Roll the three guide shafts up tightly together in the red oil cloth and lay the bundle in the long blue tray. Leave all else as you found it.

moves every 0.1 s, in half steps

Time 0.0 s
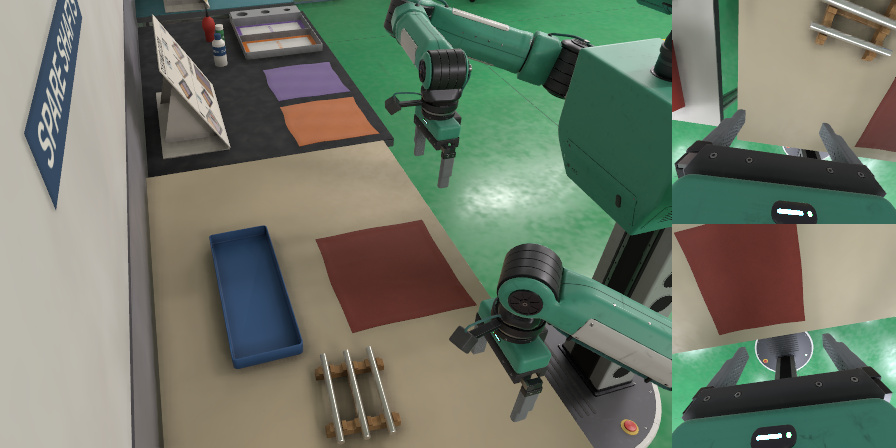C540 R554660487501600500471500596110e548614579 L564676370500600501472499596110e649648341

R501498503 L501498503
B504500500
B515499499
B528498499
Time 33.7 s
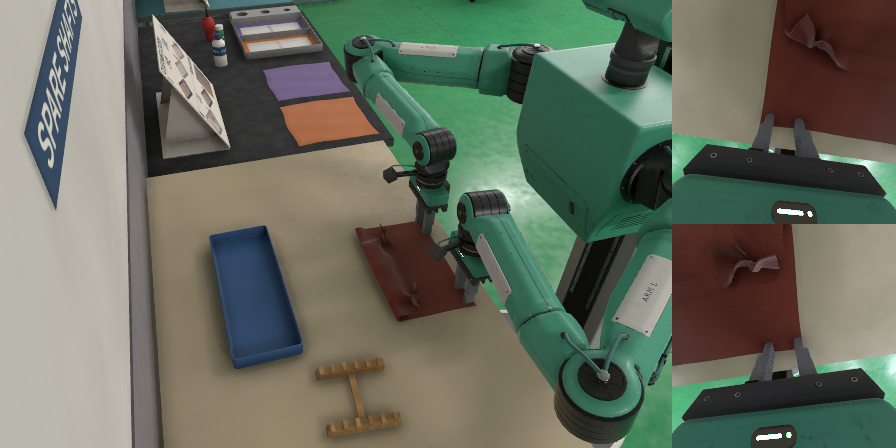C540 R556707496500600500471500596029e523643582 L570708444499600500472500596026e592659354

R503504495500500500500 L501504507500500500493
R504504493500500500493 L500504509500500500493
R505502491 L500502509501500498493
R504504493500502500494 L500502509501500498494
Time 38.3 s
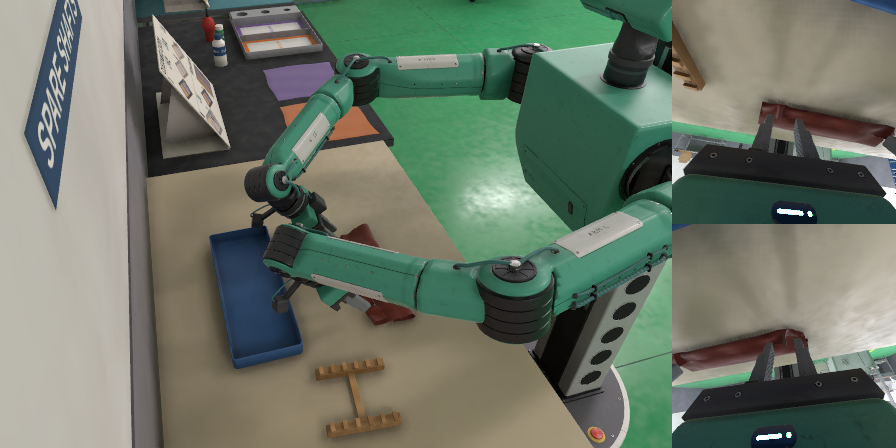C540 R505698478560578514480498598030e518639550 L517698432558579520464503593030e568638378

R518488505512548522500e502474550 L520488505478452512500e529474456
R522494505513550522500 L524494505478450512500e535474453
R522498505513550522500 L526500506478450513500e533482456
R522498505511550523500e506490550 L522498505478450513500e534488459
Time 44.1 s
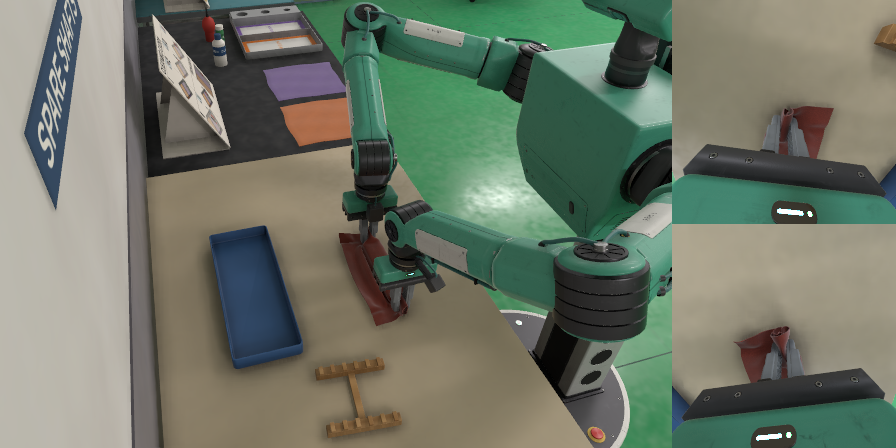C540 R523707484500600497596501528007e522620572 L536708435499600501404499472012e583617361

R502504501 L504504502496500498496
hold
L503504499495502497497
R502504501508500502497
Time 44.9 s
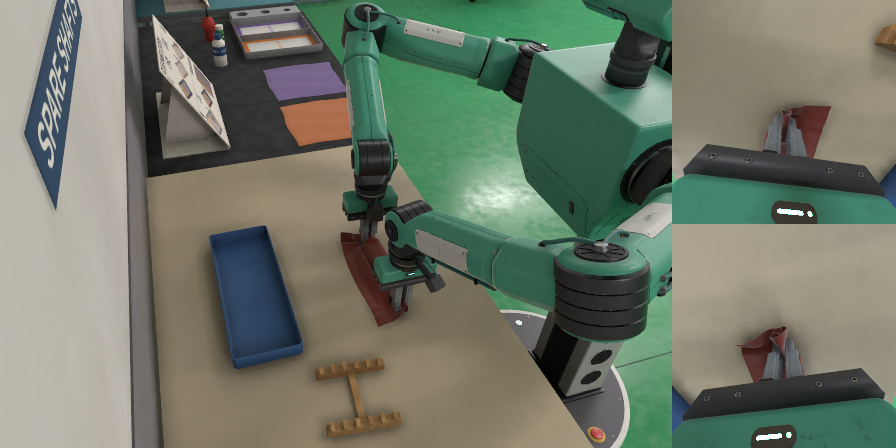C540 R523707484500600497596501528006e522620572 L536708435499600501404499471008e583617361

L504504502496502498500
hold
hold
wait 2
R501494503 L502494501
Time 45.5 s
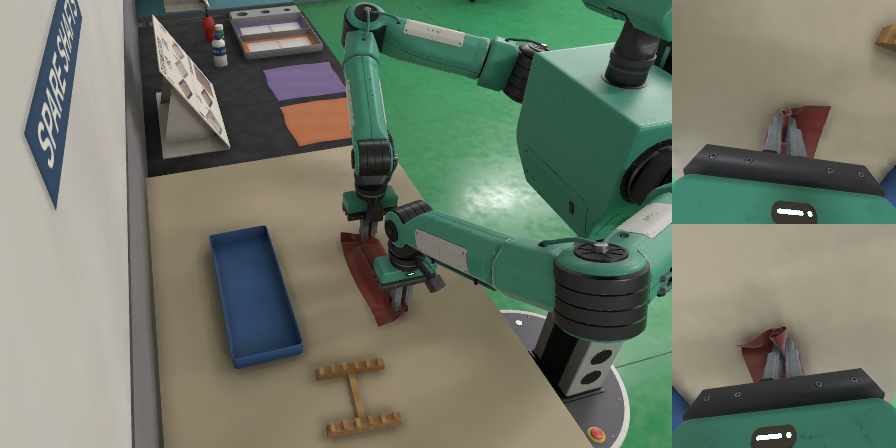C540 R523707484500600497596501528006e521620572 L536708435499600501404500472008e583617361

R500482500 L502482501
R496472498 L498472499
R494466499 L494466499
R490464497 L489462499
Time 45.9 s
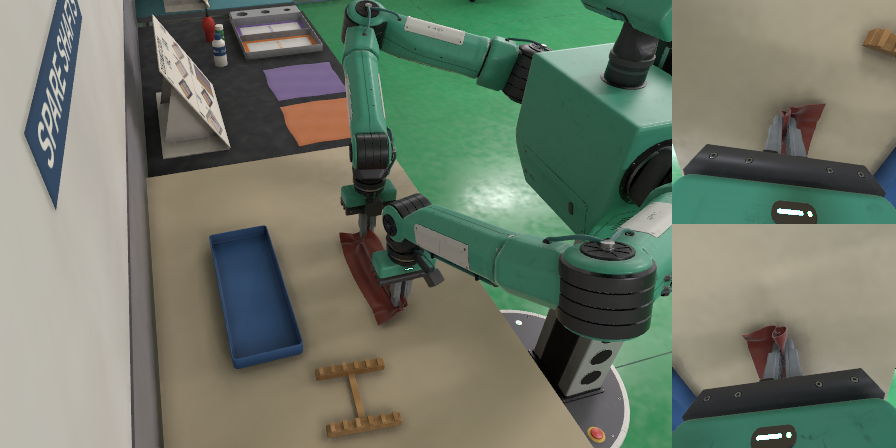C540 R522702483500600498596500528005e522618573 L535703435500600502404500472007e584615361

R487466495 L487464500494502499497
R493478496 L491476500
hold
hold
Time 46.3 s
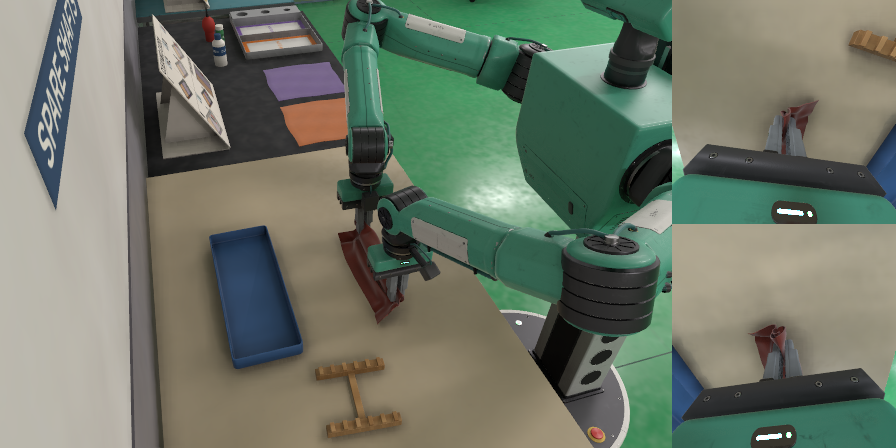C540 R520699483501600497596500528005e522616573 L533700434500600501404501472007e585613361

L503494504
R503496499
hold
hold
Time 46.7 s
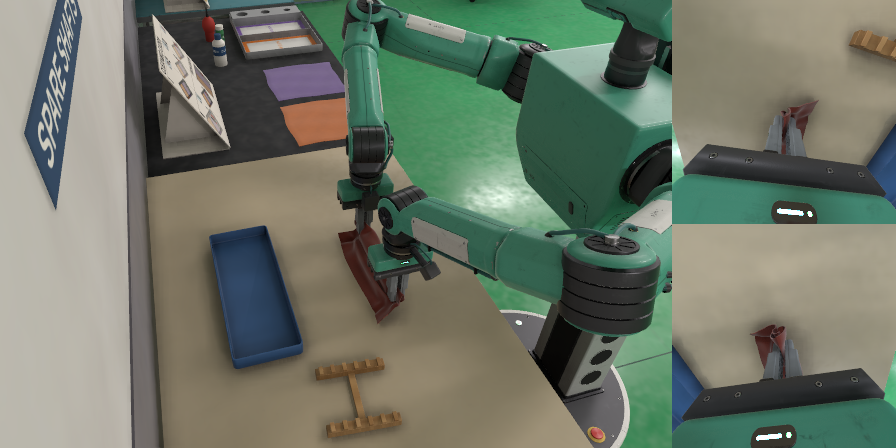C540 R521698483500600497596500528005e522616573 L533699434500600501404501472007e585613361

R476496495504498500500 L476494499497500501500
R451496491503498499500 L452494494501500503500
R434498489501498498500 L435494492504500502500
R429498489498500499500e494510481 L429492489505500503500e479510519
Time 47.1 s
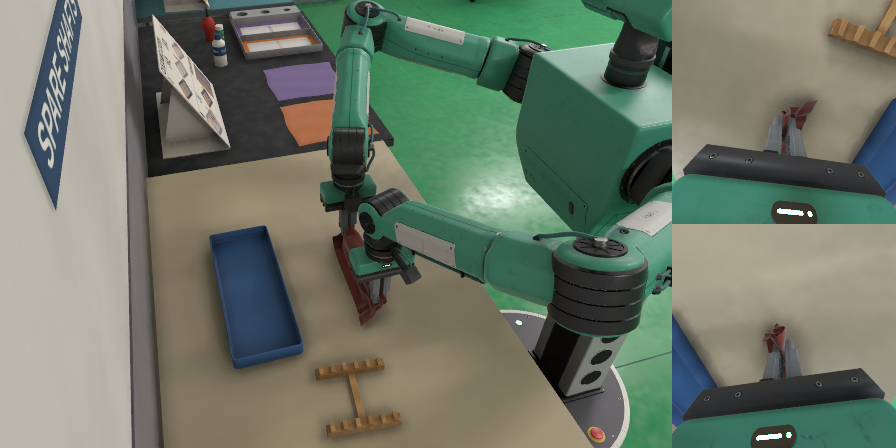C540 R510698481502600497596499529005e522618571 L523699433500600504404501471007e582615363

R428496488496500500500e494510481 L428488491504500504500
R429494489496498500500 L431490490504500504500
R429494489494498499500 L430494487507500504500
R428492488494498499500 L430492487507500504500
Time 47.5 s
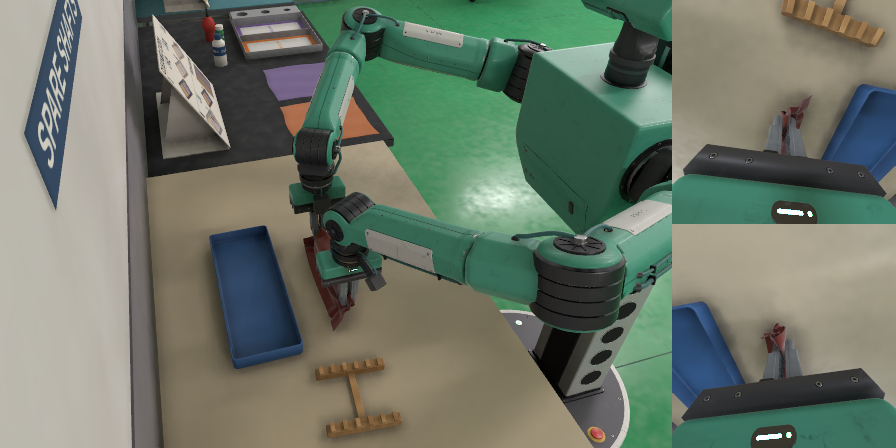C540 R494698478503600493595499530005e520621568 L507698430498600508404500471007e578618366

R429484486 L431480485504498504500
R432474484497500501500 L434468485
R434462480497500501500 L435460483502500501500
R435458478 L436462481
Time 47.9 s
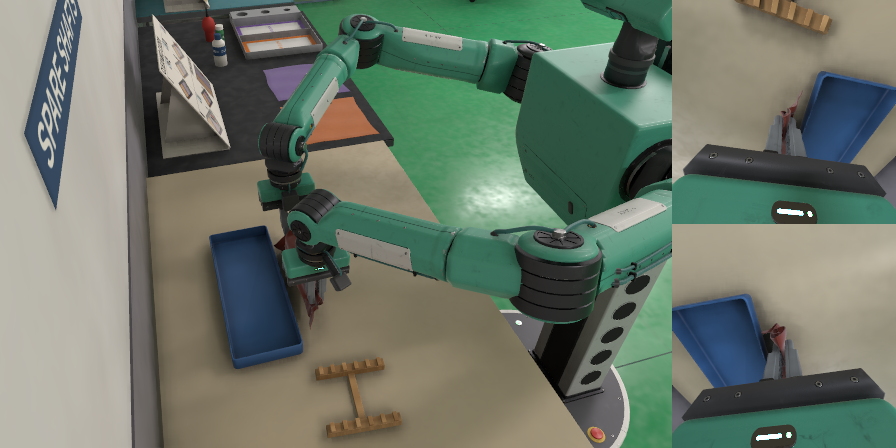C540 R479692474504600491595499531005e519622561 L493692427497599510405500470007e574620371

R435470478 L436476481
R434488480 L437492479
R442510482 L445514481
R452526485 L455526486
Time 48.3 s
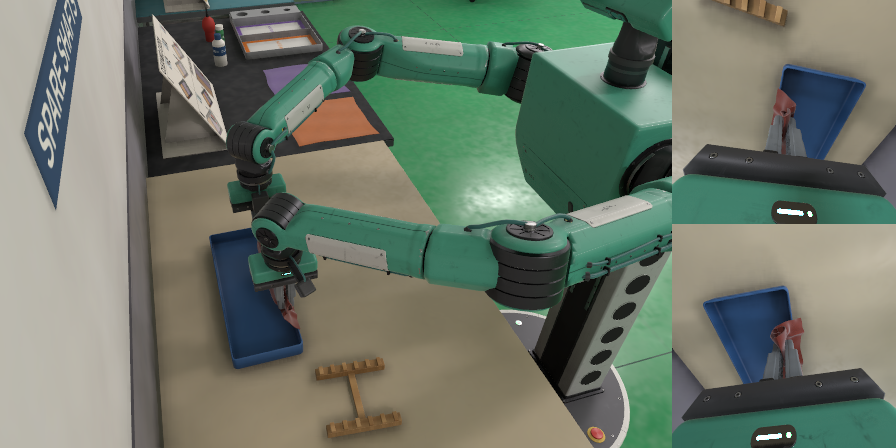C540 R465692469504600491595499531005e518625550 L479692422497599510405500470007e568623379

R462534490 L467534490
R471536492 L471534490
R474534494 L476532490
R477530493 L475528492
